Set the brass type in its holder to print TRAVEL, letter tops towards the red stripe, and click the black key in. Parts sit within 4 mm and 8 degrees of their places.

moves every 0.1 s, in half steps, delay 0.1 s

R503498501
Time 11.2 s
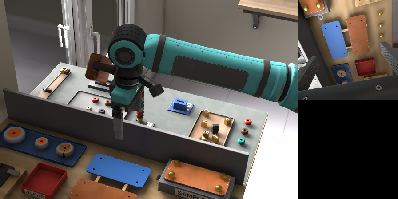C538 R495711500500600500465500406110

E510505
E534516
R502498499 E567532
E600547
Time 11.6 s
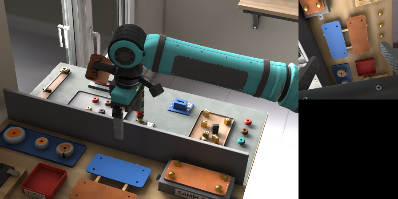C538 R495711500500600500465500406110

E623558
E631562
E621558
E596545
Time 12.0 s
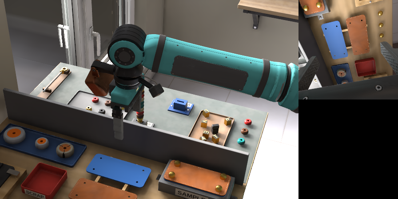C538 R495711500500600500465500406110

E559528
hold
hold
hold
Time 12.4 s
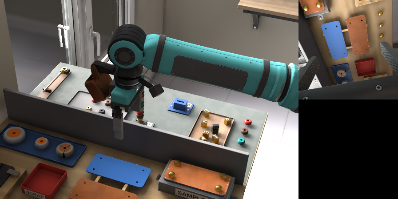C538 R495711500500600500465500406110

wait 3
B500499500
B500492497
B499479492
B498464486
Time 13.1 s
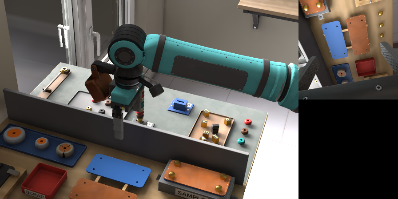C538 R496711502500600500465500406110

B498451482
B497443479
B497440477
B497442477
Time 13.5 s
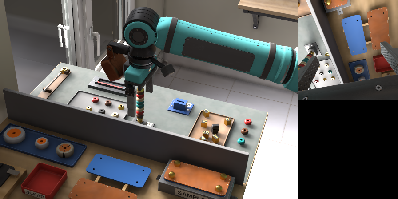C538 R506711531500600500460500408110

B497447480
B498457484
B499471489
R500498496 B500486494
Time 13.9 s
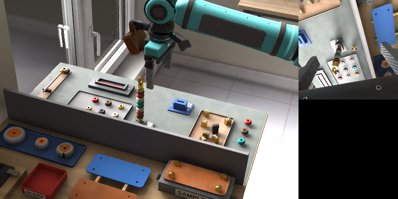C538 R518711559500600500455500411110

hold
hold
hold
hold
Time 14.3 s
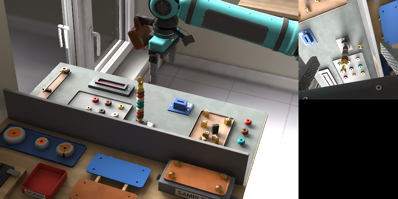C538 R519711561500600500454500411110

R511508499500506500460
R522524495499512498460
R544552493498526496460
R563578491495540496460
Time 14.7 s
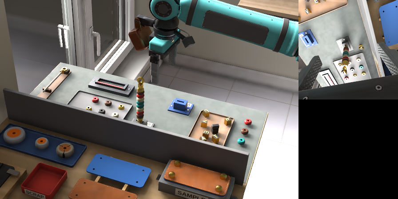C538 R520713560501600500451500413079

R584604485494554494462
R597624483493564493500
R605634481492568493500
R605638480492570494500
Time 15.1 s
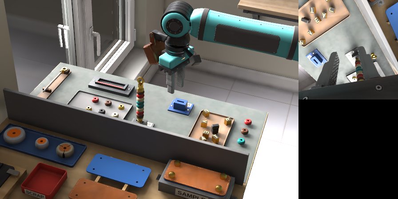C538 R533730558504600496428500431032

R598628482492564493500
R585614484493556495500
R564588489495542497500
R544560492496530498500
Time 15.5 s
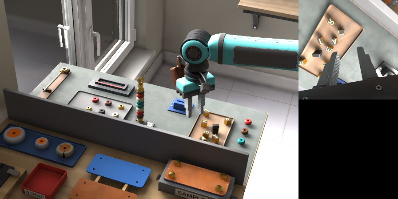C538 R548751555504599490408500460032

R526532495
hold
hold
hold
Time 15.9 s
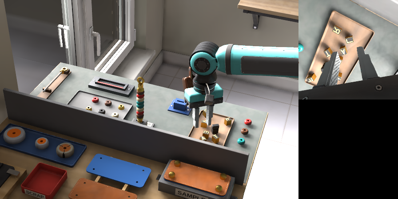C538 R552757555504599488405500469032

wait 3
R503496499
hold
hold
R503508497
R502524494
R502550494
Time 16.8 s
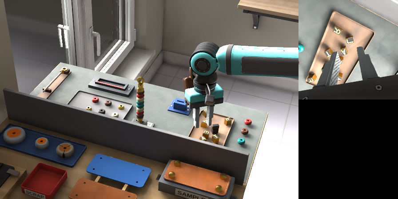C538 R553758554504599488405500469032

R500570494500498500500
R500586494
R499588496
R501576496
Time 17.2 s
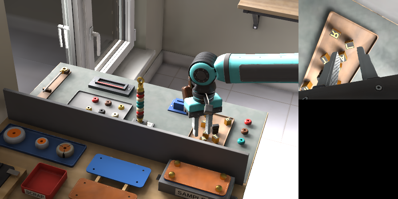C538 R552769553504599488405500468032

R503556499
R503530499
hold
R502502501
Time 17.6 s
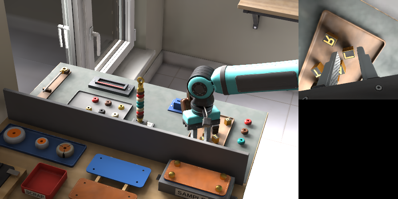C538 R552778553504599488405500468032

hold
hold
hold
R503498499500500500480
hold
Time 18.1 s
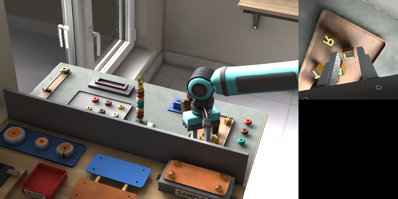C538 R552778553504599488405500468027

hold
hold
R502494501
R502474501
R501450503
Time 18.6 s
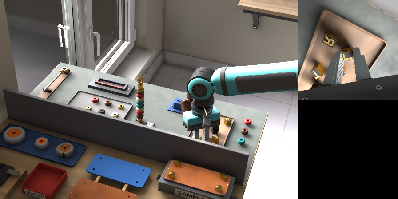C538 R552778553504599488405500468019

R496424513500496500500
R488412530500492500500
R473414562500482500500
R459426594500474500500
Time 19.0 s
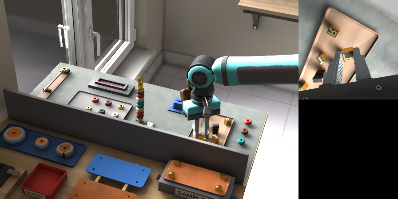C538 R551765557504599489406500465019

R446440621500468500500
R439454635500466500500
R431466640500464500500
R426476642502462501500
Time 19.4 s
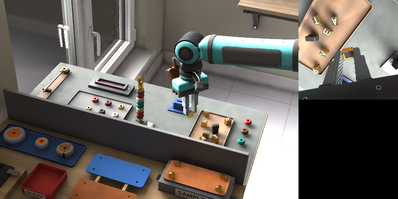C538 R541757578506599489415500448019

R418484640502462501500
R410492635502462501500
R403496630502462501500
R396500625500464500500
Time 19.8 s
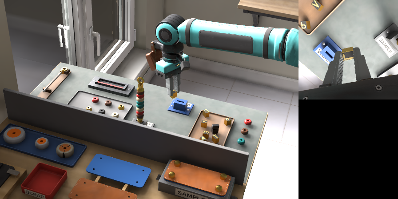C538 R527755600508599491427500431019

R388504617500464500500
R382510612500464500500
R379520604501462502500
R376528598501462502500
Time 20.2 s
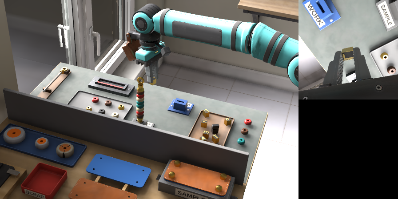C538 R508756618510599492443499418019

R379540592501464502500
R386550582500466500500
R409558563500472500500
R437558544501480502500
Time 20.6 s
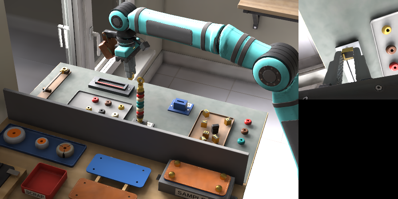C538 R489764632512599494460499408019

R465546524503488501500
R485530510
R494516502
hold
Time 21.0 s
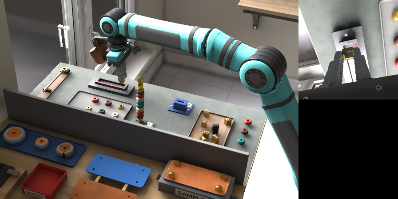C538 R485771636511599496465500406019

hold
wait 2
R502500499
R503504497
R503508497
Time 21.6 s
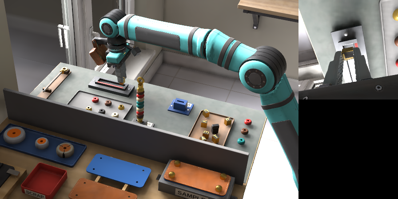C538 R484771636511599496465500406019

R503510497
R501512497
R501512497
R503512497
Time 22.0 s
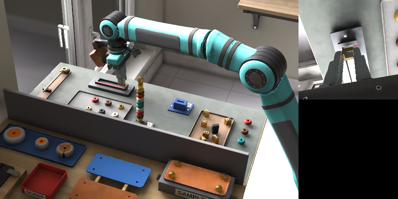C538 R485774635511599496465500406019

R504510499
R504510499
R504506499
R506502498
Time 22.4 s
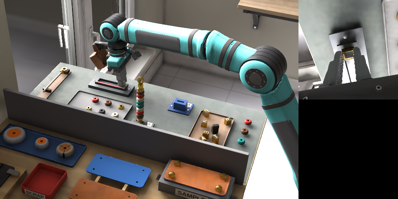C538 R485776635511599496465500406019

hold
hold
R502496499500500500500
hold
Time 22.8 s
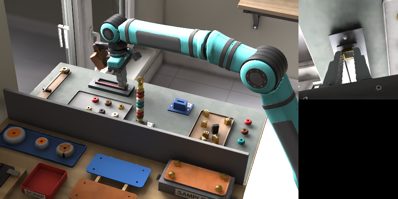C538 R485776635511599496465500406019

hold
hold
hold
R502498499500500500510
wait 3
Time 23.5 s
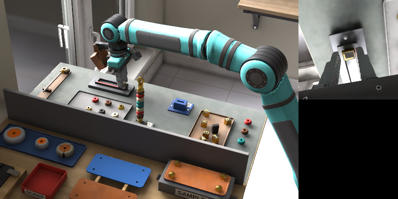C538 R485776635511599496465500406029

R501490497
R503478497
R508462493500504500500
R520446484500510500500
R538436466501524502500
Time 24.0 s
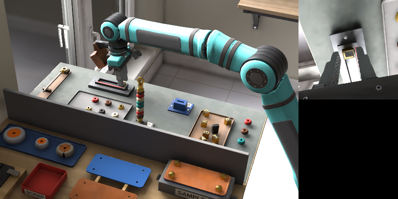C538 R486773635511599496464500407029

R565430442501540502500
R589434420502556504500
R609442405503566505500
R618458395505570504500
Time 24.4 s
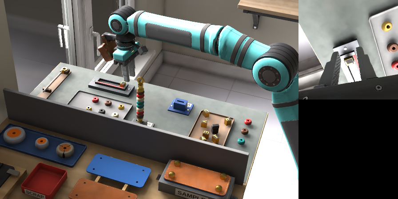C538 R496762626508599494444500417029

R626470391505572504500
R628482388504572502500
R629490388503574503500
R630496389503574502500
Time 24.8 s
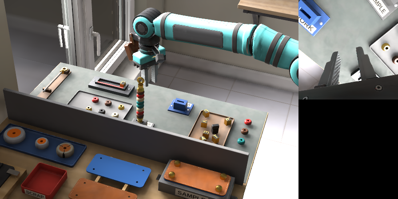C538 R516758608504600494416500446029

R628502389505574503500
R628508388506574501500
R628518390506574500500
R625530394504572499500
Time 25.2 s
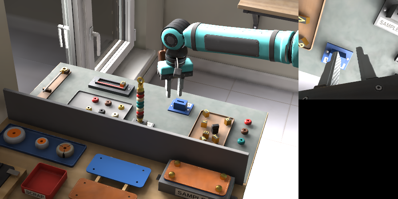C538 R536759591500600496401500484029

R619544400504570500500
R604554412504562500500
R580556432504550500500
R553548456502532498500
